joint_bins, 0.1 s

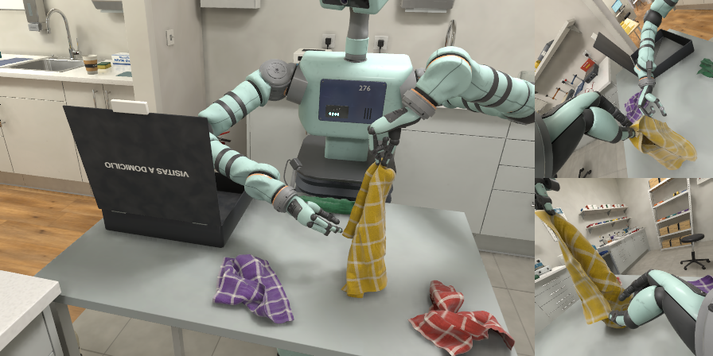R joints 56 51 -62 100 92 -15 57, 514 -9 111, -19 89 -41, 98 21 0, 12, tips 12 22 105, 13 56 105, 5 37 62. L joints 90 51 -54 88 130 -87 6, 526 66 281, 0 0 -100, -26 97 0, 0, tips 11 -31 105, 15 -42 105, 5 -38 53. Torso joints 251. Base. Camera 1310 -9 598, -89 -18 -43, -20 98 1

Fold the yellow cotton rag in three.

120 121 137 129 110 120 143 39 128 128 128 128 128 128 128 128 128 128 128 128 128 128 128 128 0 128 128 128 128 128 128 128 128 128 128 128 128 128
